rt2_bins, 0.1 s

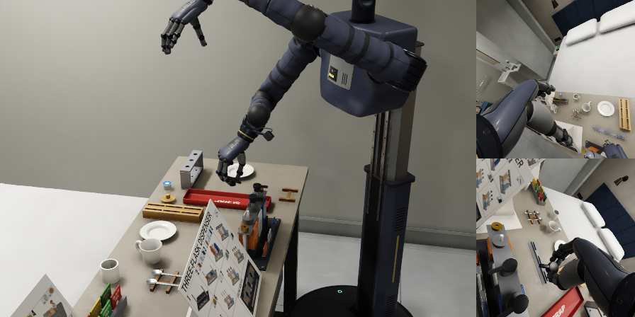R 453 -102 212, -1 -1 -100, 100 1 -1, 19, tips 15 31 124, 24 65 125, 6 65 125, -10 42 56, -22 42 51. L 590 -110 676, 0 0 -100, -100 0 0, 96, tips 15 12 123, 21 -106 124, 4 -106 125, -13 -107 122, -28 -104 102. Base. Camera 1231 1522 1183, -40 -80 -45, -89 45 -2

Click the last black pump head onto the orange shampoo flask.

0 130 149 130 128 127 148 243 128 128 128 128 128 128 128 128 128 128 128 128 128 128 128 128 128 128 128 128 128 0 128 128 128 128 128 128 128 128 128 128 128 128 128 128 128 128 128 128
